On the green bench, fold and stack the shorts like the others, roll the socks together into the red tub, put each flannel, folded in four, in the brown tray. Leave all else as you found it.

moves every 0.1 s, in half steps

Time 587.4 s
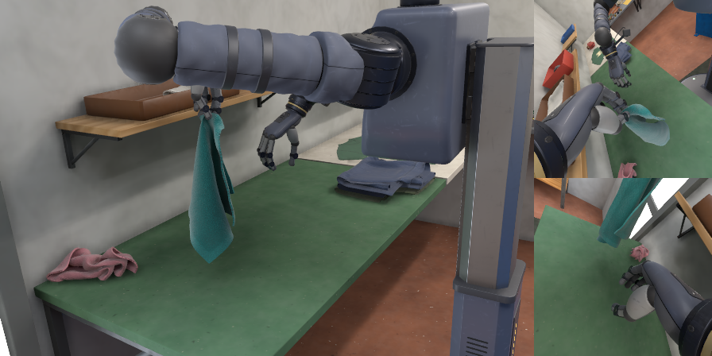C519 R505601570501600500411501455041t515519624i521575625m504575625r487575622l472577610e589547630 L466557523500600499437500422000t519453620i522439626m506440626r487448622l472446610e461516429

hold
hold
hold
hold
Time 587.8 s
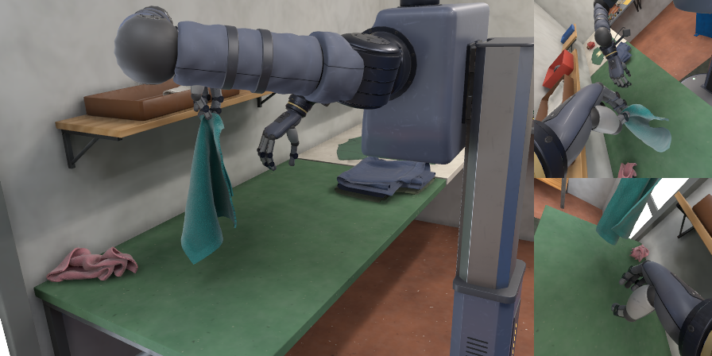C519 R505601570501600500411501455041t515519624i521575625m504575625r487575622l472577610e589547630 L466557523500600499437500422000t519453620i522439626m506440626r487448622l472446610e461516429

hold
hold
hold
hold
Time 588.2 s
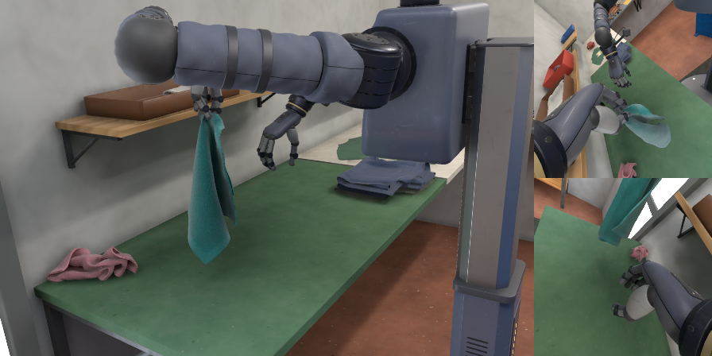C519 R505601570501600500411501455041t515519624i521575625m504575625r487575622l472577610e589547630 L466557523500600499437500422000t519453620i522439626m506440626r487448622l472446610e461516429

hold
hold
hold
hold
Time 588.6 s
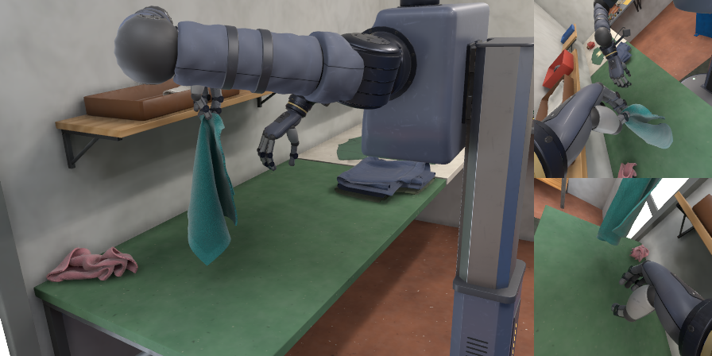C519 R505601570501600500411501455041t515519624i521575625m504575625r487575622l472577610e589547630 L466557523500600499437500422000t519453620i522439626m506440626r487448622l472446610e461516429

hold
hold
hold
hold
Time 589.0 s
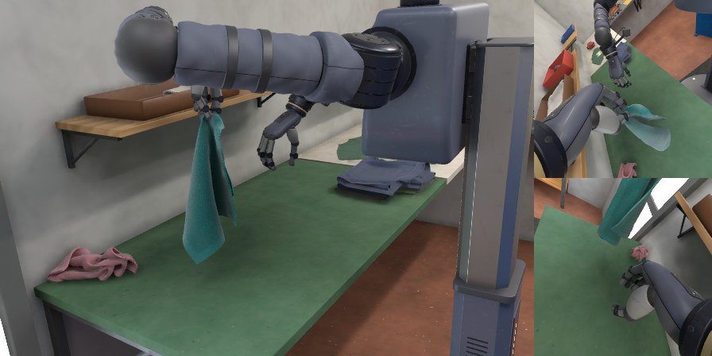C519 R505601570501600500411501455041t515519624i521575625m504575625r487575622l472577610e589547630 L466557523500600499437500422000t519453620i522439626m506440626r487448622l472446610e461516429

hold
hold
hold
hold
